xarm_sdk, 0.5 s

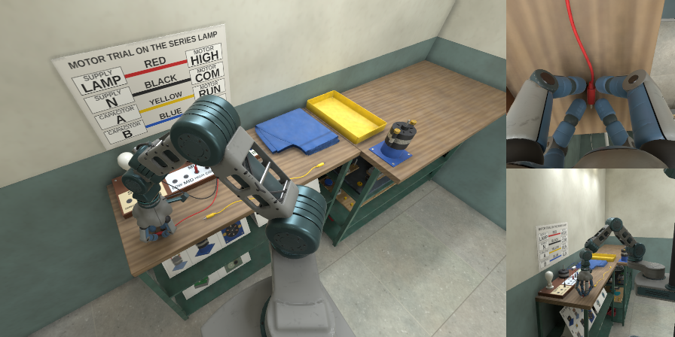R 488 241 23, 0 13 -99, -69 71 9, 24, tips 0 -22 157, 22 0 158, 0 22 157, -22 0 157. Base. Camera 11 129 749, 60 -29 -74, -44 -90 0
arm.set_servo_cartesian([487.9, 240.6, 23.1, 174.8, 5.1, -136.3])
arm.set_gripper_position(129)
arm.move_thumb(0.0, -21.6, 157.0)
arm.move_index(22.2, 0.0, 157.6)
arm.move_middle(0.0, 21.8, 157.3)
arm.move_ring(-21.9, 0.0, 157.1)
base.move(0.0, 0.0, 0.0)

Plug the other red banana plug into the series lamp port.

arm.set_servo_cartesian([487.9, 240.7, 21.0, 174.8, 5.1, -136.2])
arm.set_gripper_position(82)
arm.move_thumb(0.0, -17.6, 156.9)
arm.move_index(17.2, 0.0, 157.6)
arm.move_middle(0.0, 16.8, 157.3)
arm.move_ring(-17.9, 0.0, 157.1)
